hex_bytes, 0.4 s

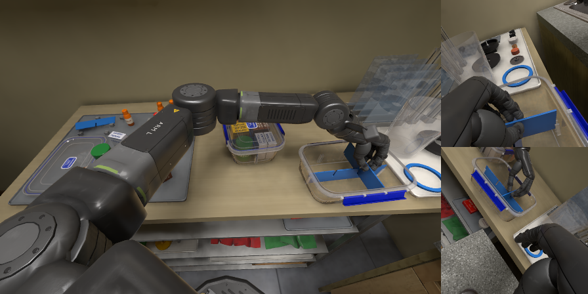R 567 320 57, 0 100 0, -44 0 90, 96, tips 15 -12 123, 21 106 124, 4 106 125, -13 107 122, -28 104 102. L 383 413 300, 24 93 -30, -96 18 -21, 5, tips 15 -41 122, 21 -58 125, 4 -64 125, -13 -61 123, -28 -67 110. Base. Head 34 43. Camera 1341, -3 73 69, 100 4 0

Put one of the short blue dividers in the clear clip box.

80080080080080080000080080080080080080080080080080080080080080080081077573E79661289DDD97FC8438148007CF8028008258008007EF7F27FF81E800800800800800800
